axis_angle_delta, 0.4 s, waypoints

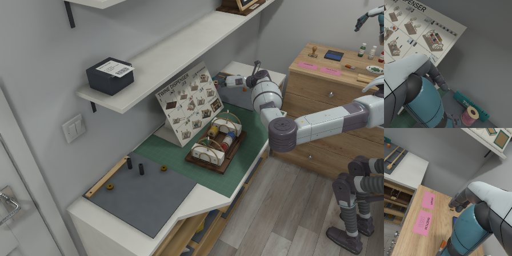R 433 -369 361, 0 0 -100, 100 0 0, 119, tips 21 -14 152, 30 130 154, 6 130 155. L 892 338 124, 77 -33 -55, -43 -90 -4, 38, tips 21 -18 153, 21 -98 155, 9 -54 93. Base. Camera -104 1552 1034, 57 -53 -63, -69 -72 -1

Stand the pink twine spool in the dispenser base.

right position: 0.0 0.0 0.0; rotation: 0.93 0.36 0.10 0.1; thumb: 0.0 0.0 0.0; index: 0.0 0.0 0.0
left position: 9.5 -3.4 -5.9; rotation: -0.62 -0.67 0.41 8.1; gripper: 3.8; thumb: 0.0 -0.1 0.0; index: 0.0 0.0 0.0; middle: 0.0 0.0 0.0
base: 0.0 0.0 0.0
